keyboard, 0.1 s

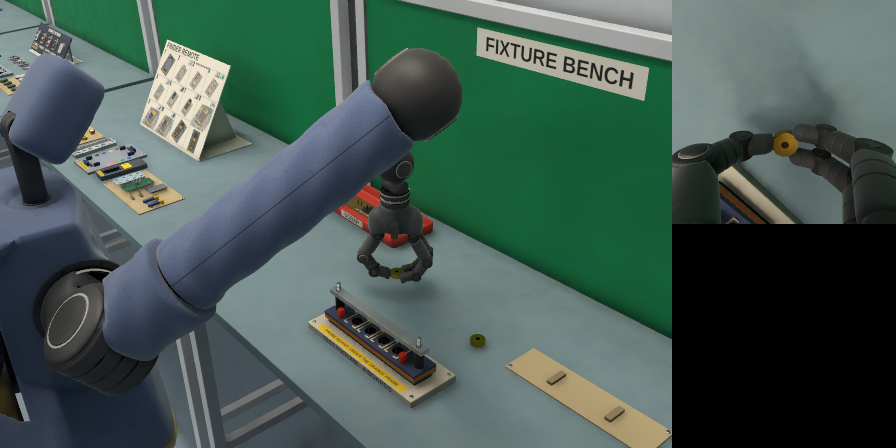R 80 881 1341, 0 100 0, 99 0 -12, 17, tips 0 -22 158, 15 18 160, -15 17 160. Base. Camera 927, -3 49 87, 100 5 0

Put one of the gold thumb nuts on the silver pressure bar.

> a2 r13 s2 q2 x15
